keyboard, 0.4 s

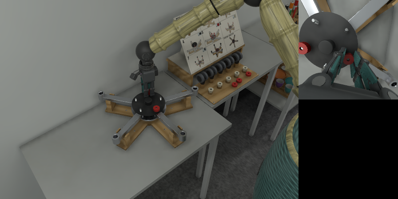R -47 924 977, -1 100 0, -30 0 96, 24. Camera 1033, -3 71 70, 100 4 0

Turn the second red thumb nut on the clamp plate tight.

> f1 e47 x8
